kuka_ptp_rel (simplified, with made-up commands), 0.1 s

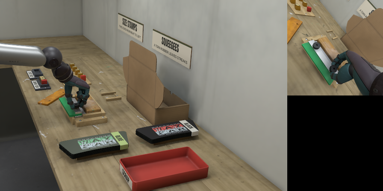R joints 60 69 77 88 -56 44 -22, 617 -69 64, -1 -2 -100, 78 63 -2, 19, tips 14 29 124, 24 64 125, 6 63 124, -10 40 61, -21 40 55. Torso joints 605. Base. Camera 676 -1388 631, 14 92 -37, 99 -13 4

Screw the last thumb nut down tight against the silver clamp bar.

PTP_REL {A1 -3.12, A2 -5.46, A3 -5.86, A4 2.20, A5 -3.23, A6 -4.34, A7 13.80}
GRIP(4.9)
